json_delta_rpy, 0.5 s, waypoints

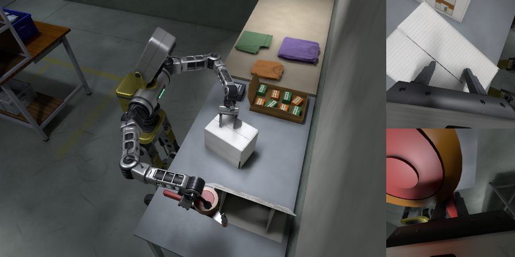R 409 -491 304, -30 6 -95, -7 -100 -5, 22. L 472 57 208, 6 -48 -88, -99 -12 0, 70. Base. Camera 645 -933 1411, -23 59 -77, 95 32 -4

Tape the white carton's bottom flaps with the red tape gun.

{"right": {"position": {"x": 48.6, "y": 88.7, "z": 118.0}, "rotation": {"roll": 6.1, "pitch": -4.6, "yaw": -17.9}, "grip": 0.00}, "left": {"position": {"x": -1.5, "y": 2.4, "z": -10.7}, "rotation": {"roll": 1.0, "pitch": 0.2, "yaw": -0.1}, "grip": 0.64}}
